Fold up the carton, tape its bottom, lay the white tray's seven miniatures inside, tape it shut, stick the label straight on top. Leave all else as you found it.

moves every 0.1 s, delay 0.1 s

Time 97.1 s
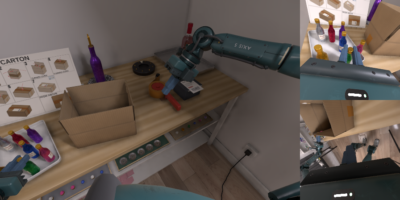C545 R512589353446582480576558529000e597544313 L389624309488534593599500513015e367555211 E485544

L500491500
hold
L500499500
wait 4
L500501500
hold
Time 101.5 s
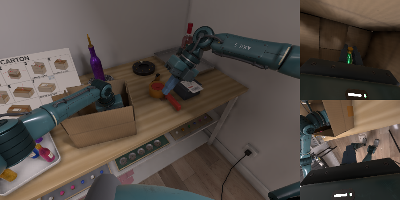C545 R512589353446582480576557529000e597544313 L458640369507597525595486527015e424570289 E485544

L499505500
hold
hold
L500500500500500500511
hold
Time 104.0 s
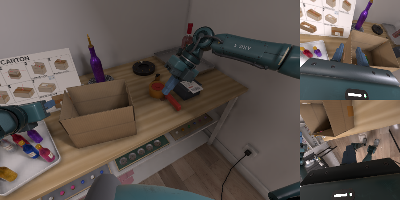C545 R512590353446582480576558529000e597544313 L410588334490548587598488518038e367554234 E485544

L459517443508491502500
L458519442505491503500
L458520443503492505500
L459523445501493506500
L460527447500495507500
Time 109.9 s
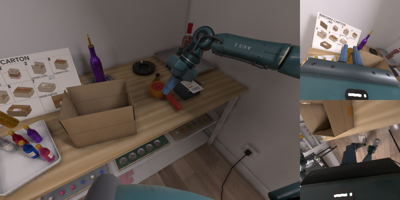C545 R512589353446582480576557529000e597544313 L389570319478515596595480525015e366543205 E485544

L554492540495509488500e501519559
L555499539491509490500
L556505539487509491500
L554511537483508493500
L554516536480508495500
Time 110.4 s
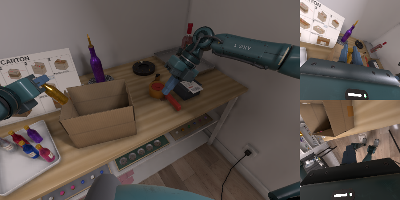C545 R512590353446582480576557529000e597544313 L419565340497528596592462514015e368553238 E485544

L552520535477507498500
L551525534474506499500
L546534529469504499500
L539543522467503501500
L522549512474502504500
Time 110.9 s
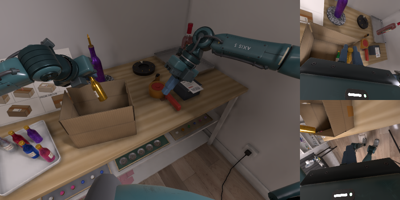C545 R512590353446582480576557529000e597544313 L450578361512571570591465521015e388550274 E485544

L504553504484501507500
L496556502488501508500
L495555502489502507500e521514511
L497552502489502504500
L498547502489502499500
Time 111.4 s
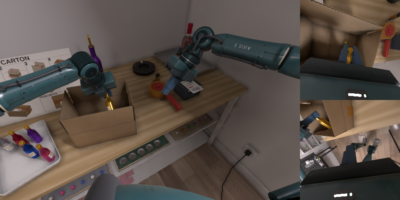C545 R512589353446582480576557529000e597544313 L455607365504591541595484526015e405555286 E485544

L499543501490501497500
L499539502492501498500
L499533502
L499528502
L498526503
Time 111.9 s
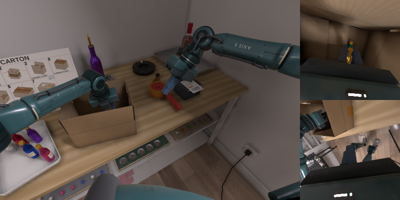C545 R512589353446582480576557529000e597544313 L455630367507597525596486526015e415564288 E485544

L498524504
L499520503
L501518502
L507512503
L512505504
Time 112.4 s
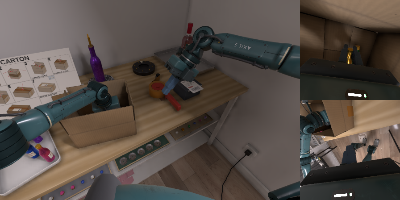C545 R512589353446582480576557529000e597544313 L454642368507597525596486526015e422570288 E485544

L510502503
hold
hold
hold
hold
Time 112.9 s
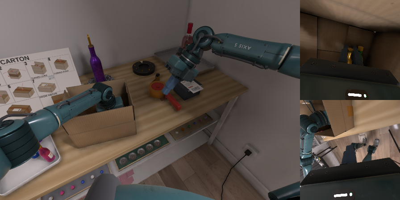C545 R512589353446582480576557529000e597544313 L458644370507597525595486526015e426570289 E485544

hold
L500500500500500500511
hold
hold
hold
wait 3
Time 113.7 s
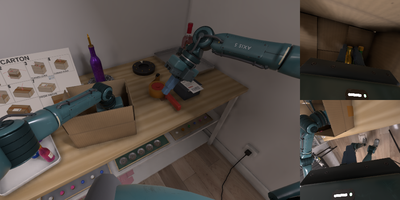C545 R512589353446582480576558529000e597544313 L458644370507597525595486526025e426570289 E485544

hold
L500491500
L500475500
L499457502503503499512e476479501
L500443503509509499500e465473498
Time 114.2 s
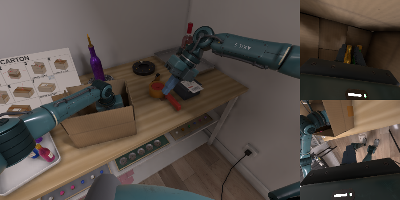C545 R512589353446582480576558529000e597544313 L458639369507596525595486526026e423568289 E485544

L500435503512512498500
L499433502513511498500
L491433500513508499500
L481437496512506499500
L469447489516503501500
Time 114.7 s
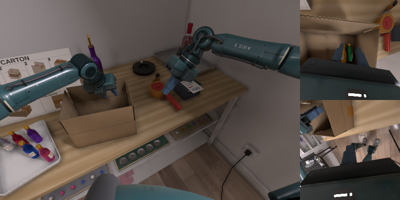C545 R512590353446582480576558529000e597544313 L456604370515589544598481506038e404555285 E485544

L459462480524500504500
L456475470529498505500
L460488458527498503500
L466499449523498501500
L470507445519498499500
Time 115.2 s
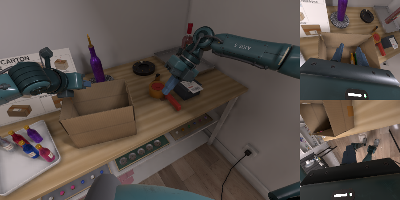C545 R512589353446582480576558529000e597544313 L436585356510562578599486498038e377553260 E485544

L471512442515498498500
L470516442511497498500
L468519443508496500500
L465523445506495502500
L462527449503495504500
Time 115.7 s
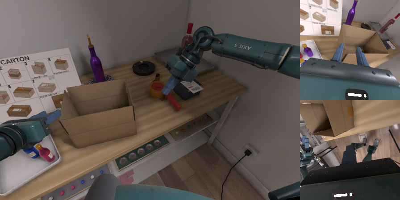C545 R512589353446582480576558529000e597544313 L419591325506539592599485500038e366554221 E485544

L460532454501496506500
L463540467500498507500
L472551487501503508500
L483549501502506507500
L493527503501504504500
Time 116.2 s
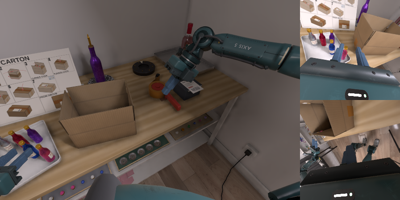C544 R512589353446582480576558529000e597544313 L399611306498535594600497503038e366547205 E485544

hold
hold
hold
L501507514
L502514527
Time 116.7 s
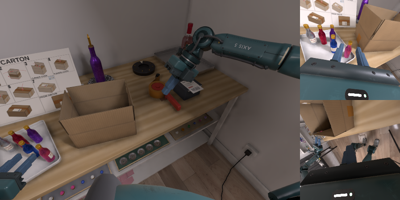C545 R512589353446582480576558529000e597544313 L397617307500534594600500500038e366550207 E485544

L502515530e502522524
L502512526500500500496
L501509519
L500506512
L500502506
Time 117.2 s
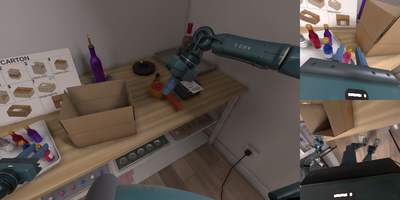C545 R512590353446582480576557529000e597544313 L398624320500534594600500500034e367561217 E485544

L500501502
hold
L500500500500500500466
hold
hold
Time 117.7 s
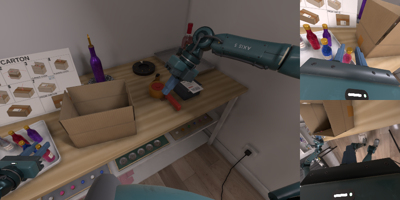C545 R512590353446582480576558529000e597544313 L398625322500534594600500500031e368562218 E485544

hold
hold
hold
L500499500
L500493500
L500488500
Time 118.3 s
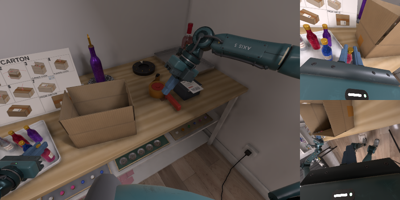C545 R512590353446582480576558529000e597544313 L398625322500535594600500500015e368562218 E485544

L500491500
L500497500
hold
hold
L501472501505501500500
L504444502509500500500
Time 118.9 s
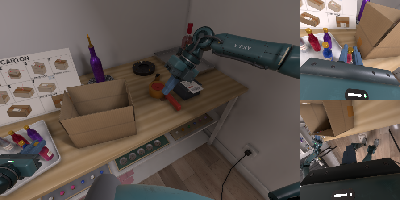C545 R512590353446582480576558529000e597544313 L398622322500534594600500500015e367560217 E485544

L509435498509495496500
L514439495507490492500
L520447501504489490500
L527455511500490489500
L537462524497491490500e502518546
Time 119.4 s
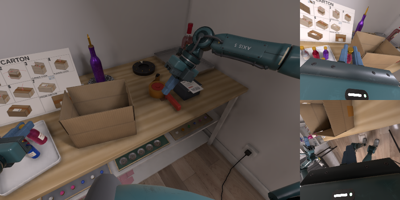C545 R512590353446582480576558529000e597544313 L405591321492523597599490511015e366551213 E485544

L547468532495494491500e508522567
L553475526492503492500e510512560
L553480519491511492500e510500546
L545489523487510494500
L536498534482505495500
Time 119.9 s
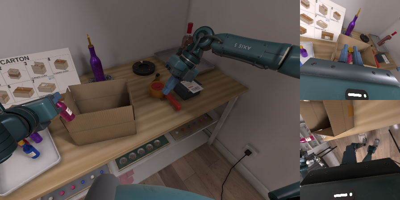C545 R512589353446582480576557529000e597544313 L430574333496536593596475514015e370558241 E485544

L531506545478503495500
L526512549475502494500
L523522544472500492500
L521532538471499490500
L512543524476500496500
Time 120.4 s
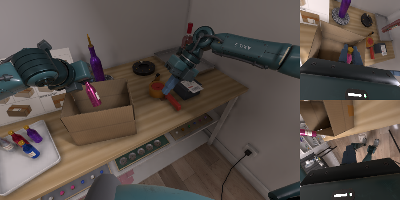C545 R512589353446582480576557529000e597544313 L447579356507572569594472520015e386553271 E485544

L501552510483501505500
L495556502487501511500
L494556501487501512500
L495553502487501509500
L496547502488501505500
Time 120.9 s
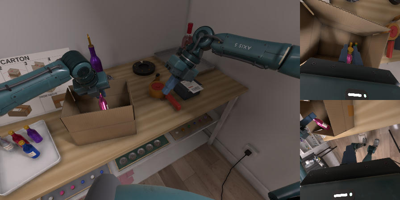C545 R512589353446582480576557529000e597544313 L449603364502590543595485526015e402557284 E485544

L497543501489500503500
L498541501490500503500
L498535501494500502500
L499528501
L498525503
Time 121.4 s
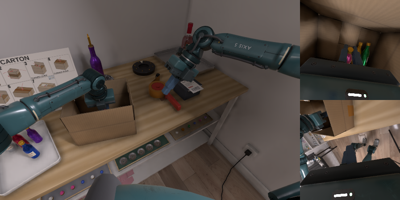C545 R512589353446582480576557529000e597544313 L448628365494597522596500527015e415565288 E485544

L498525504
L499524504
L500521502
L505514502
L510505503
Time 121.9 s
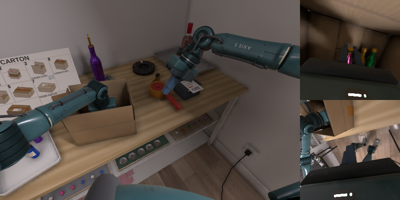C545 R512589353446582480576557529000e597544313 L447643367494598521596500527015e422570288 E485544

L513500505
L514499505
L509499503
hold
hold
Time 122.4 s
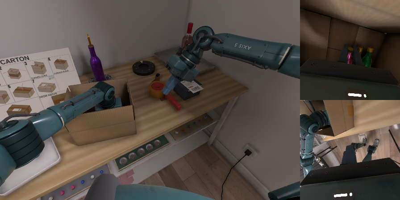C545 R512589353446582480576558529000e597544313 L453644368494597522596500527015e428571289 E485544

L500500500
hold
L500500500500500500511
hold
hold
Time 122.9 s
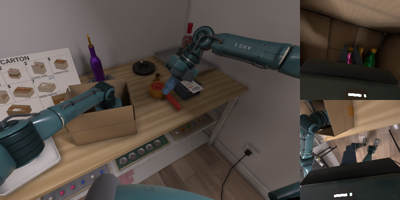C545 R512589353446582480576558529000e597544313 L453644368494597522596500527016e428571289 E485544

hold
L500499500
L500487500
L500470501500501500512e485484502
L500452502505506500500
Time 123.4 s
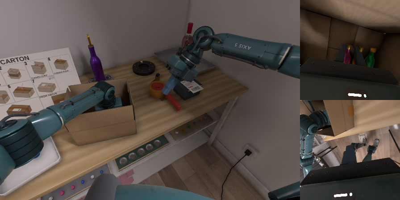C545 R512589353446582480576558529000e597544313 L453643368494597522596500527026e427570290 E485544

L502440503510512499500
L500435503513514498500
L498434502513512498500
L490436500513508499500
L480439497513505500500
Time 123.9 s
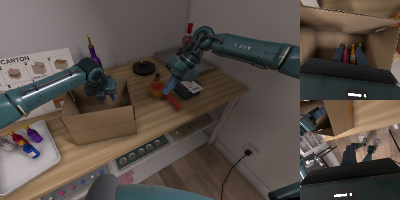C545 R512589353446582480576558529000e597544313 L453613369500593538599496510038e408558287 E485544

L464449491517500504500
L450463484521494508500
L446480474522491508500
L447494464520491507500
L451505456517491505500
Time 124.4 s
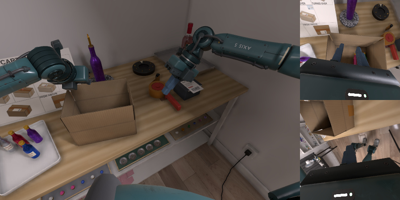C545 R512589353446582480576558529000e597544313 L432585362491572569599502511038e385552270 E485544

L457512453515491503500
L460517451513490502500
L462520449511490501500
L463522448509491500500
L464524448508491500500
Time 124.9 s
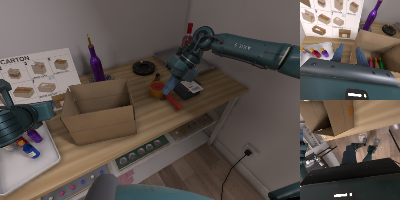C545 R512589353446582480576558529000e597544313 L408591336474549583596502529038e369556238 E485544

L464527451507491500500
L464532454505491501500
L469542471505494503500
L477550492505498505500e503515505
L487537501503500504500
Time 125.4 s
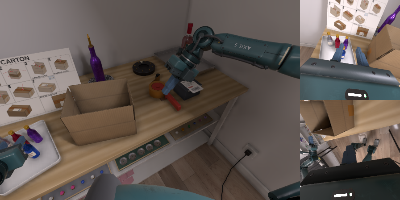C544 R512589353446582480576558529000e597544313 L389608312460538584590499543038e366555216 E485544

L496514502
L500502500500500500500
hold
hold
L495505510
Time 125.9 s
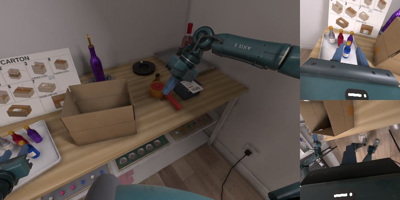C545 R512589353446582480576558529000e597544313 L385618313459534585590500543038e367558218 E485544

L489512521
L487514525
L489511521500500500496
L492508516
L495506511
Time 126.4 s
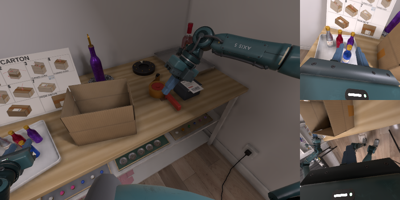C545 R512589353446582480576557529000e597544313 L381623322459534585590500543034e368563224 E485544

L498503506
hold
hold
L500500500500500500466
L499500500
hold
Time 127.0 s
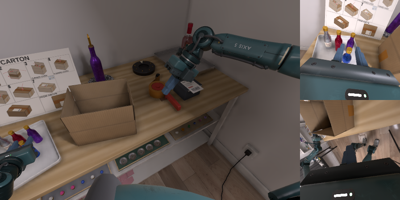C545 R512589353446582480576558529000e597544313 L379625325459534585590500543034e369564226 E485544

hold
hold
hold
L500497500
L500491500
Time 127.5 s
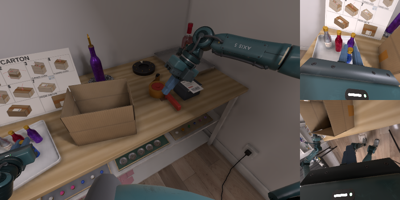C545 R512589353446582480576558529000e597544313 L379624325459534585590500543015e369564226 E485544

L500488500
L500493500
hold
hold
L501474501
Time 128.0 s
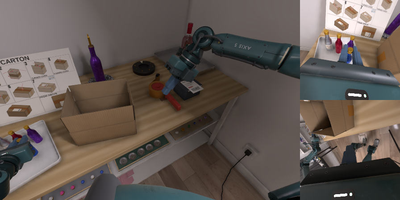C545 R512589353446582480576558529000e597544313 L379621325459534585590500543015e368562225 E485544

L503448502500500499500
L505439504496501496500
L508442506493503494500
L514444510492505492500
L520447514491505490500
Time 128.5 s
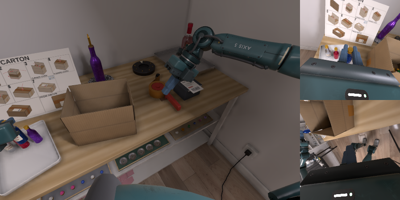C545 R512589353446582480576558529000e597544313 L382594327464543583591497541015e365551219 E485544

L529452519490506489500e499487521
L536459523489506489500e501488536
L542466528489506490500
L546476530489506490500
L549489532490506490500
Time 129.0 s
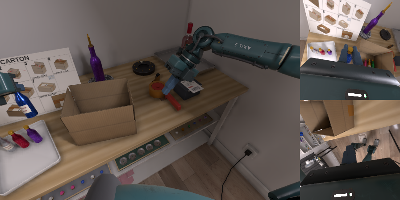C545 R512589353446582480576557529000e597544313 L401571339484564575594487531015e366544234 E485544

L551500532490506490500
L551512532490505490500
L549522531490505490500
L543533527490506490500
L535543521490505491500
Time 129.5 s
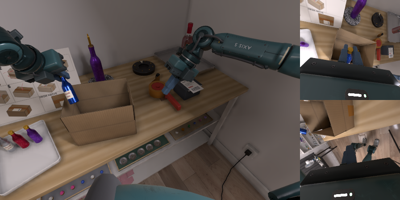C545 R512589353446582480576557529000e597544313 L429575356505579561593474525015e378544263 E485544

L519551513489504499500
L503555505489503508500e519511519
L495556502488502512500e519509517
L495554502488501512500
L496551501488501508500
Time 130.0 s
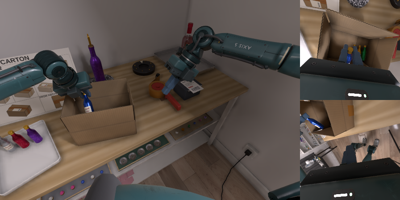C545 R512589353446582480576557529000e597544313 L435604362502591542596487524015e390552276 E485544

L496547501488501505500
L497544501489500504500
L498540502491500503500
L499534502495500502500
L499528502
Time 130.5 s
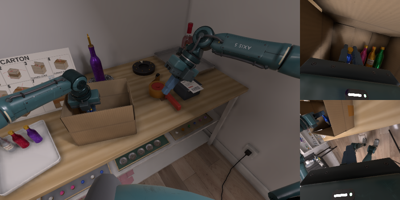C545 R512589353446582480576557529000e597544313 L433627363495597524597499524015e403560284 E485544

L499525503500500500500
L498523504
L499521503
L500518502
L500510501
